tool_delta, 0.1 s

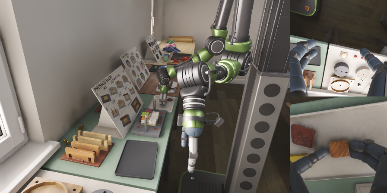R 132 633 1294, 0 100 0, -26 0 -96, 42, tips 0 -30 129, 12 29 131, -12 29 131. L 134 416 503, 0 100 0, -9 0 -100, 92, tips 0 55 145, 12 -54 147, -12 -54 146. Base. Camera 1428, 0 41 91, 100 0 0

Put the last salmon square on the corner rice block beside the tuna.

R500500501500500500491t500505500i500495500m500495500 L500500500500500500501t500500500i500500500m500500500
